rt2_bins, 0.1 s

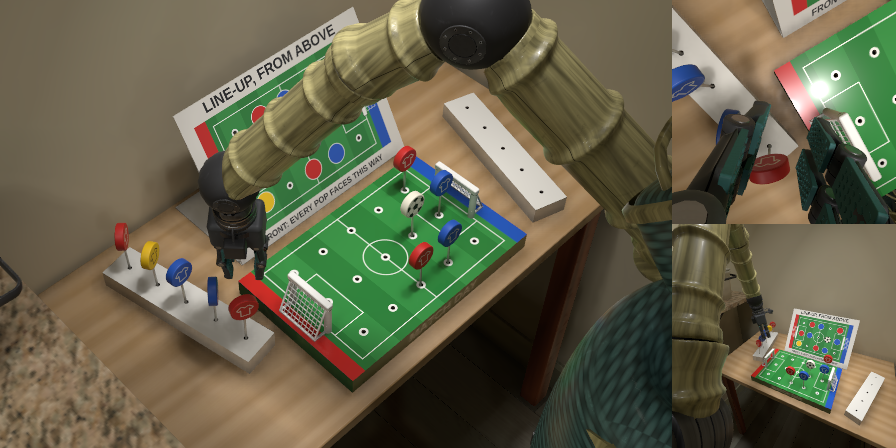R 741 -36 180, 10 -15 -98, -82 -57 1, 35. Camera 10 686 1462, 39 -52 -76, -79 -61 0

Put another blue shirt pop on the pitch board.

0 136 137 128 127 127 136 174
